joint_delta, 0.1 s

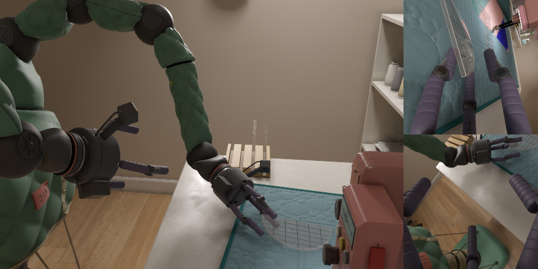R joints 28 1 39 114 76 49 21, 439 -142 228, 44 79 -43, 87 -49 1, 102. L joints 8 57 35 71 125 50 89, 672 -12 35, 68 -68 -28, 20 -20 96, 40. Torso joints 227. Camera 633 -765 542, -13 92 -38, 99 14 0

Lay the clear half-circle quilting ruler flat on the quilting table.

R500500500500500500500501 L500495500505500489502500
